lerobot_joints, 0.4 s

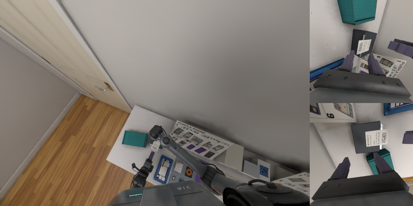R joints -8 7 -43 96 3 -85 -19, 278 -22 992, 0 0 -100, -86 50 0, 72. L joints -43 14 -37 91 13 3 -100, 130 29 946, 64 -42 -64, 54 -36 77, 42. Torso joints 756. Base. Head -7 69. Camera 215 -7 1863, 36 -4 -93, -12 -99 0
{"right_j1.pos": -7.9, "right_j2.pos": 7.1, "right_j3.pos": -43.2, "right_j4.pos": 96.2, "right_j5.pos": 3.2, "right_j6.pos": -85.4, "right_j7.pos": -19.4, "right_grip.pos": 77, "left_j1.pos": -42.9, "left_j2.pos": 14.1, "left_j3.pos": -37.5, "left_j4.pos": 90.9, "left_j5.pos": 12.5, "left_j6.pos": 2.9, "left_j7.pos": -99.7, "left_grip.pos": 45, "t1.pos": 755.5, "forward.pos": 0.0, "left.pos": 0.0, "turn_left.pos": 0.0, "pan.pos": -7.0, "tilt.pos": 68.7}

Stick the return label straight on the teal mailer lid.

{"right_j1.pos": -7.9, "right_j2.pos": 7.1, "right_j3.pos": -43.1, "right_j4.pos": 96.3, "right_j5.pos": 3.2, "right_j6.pos": -85.4, "right_j7.pos": -19.4, "right_grip.pos": 77, "left_j1.pos": -42.1, "left_j2.pos": 13.6, "left_j3.pos": -37.5, "left_j4.pos": 90.1, "left_j5.pos": 12.4, "left_j6.pos": 2.8, "left_j7.pos": -99.6, "left_grip.pos": 45, "t1.pos": 755.4, "forward.pos": 0.0, "left.pos": 0.3, "turn_left.pos": 0.0, "pan.pos": -7.0, "tilt.pos": 68.7}
